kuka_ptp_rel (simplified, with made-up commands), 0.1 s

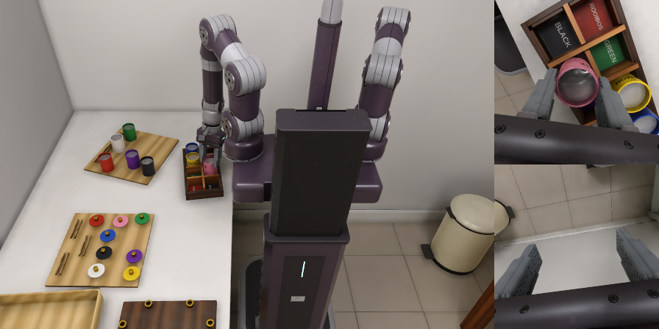R joints 19 8 41 117 0 14 -19, 309 -274 113, 0 0 -100, 0 100 0, 94. L joints 31 -4 58 122 -44 13 -16, 183 306 93, -17 8 -98, 48 88 -1, 48. Torso joints 714. Base. Camera -930 191 1072, 74 -1 -67, -1 -100 1

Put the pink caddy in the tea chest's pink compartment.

R: PTP_REL {A1 0.04, A2 -0.02, A3 0.02, A4 0.01, A5 0.03, A6 -0.02, A7 -0.07}
L: PTP_REL {A1 0.11, A2 -0.39, A3 3.15, A4 -2.35, A5 -1.49, A6 -0.29, A7 1.41}
L: GRIP(42.3)
